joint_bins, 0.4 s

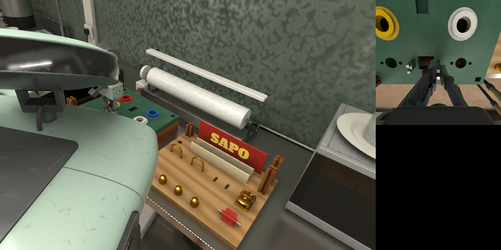R joints -76 109 64 113 -118 -105 -17, 602 100 134, 0 0 -100, -47 -88 0, 7. Torso joints 617. Base. Camera -147 -266 704, 80 7 -59, 16 -98 11

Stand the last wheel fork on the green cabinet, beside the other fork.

128 127 129 129 129 129 128 0 128 128 128 128
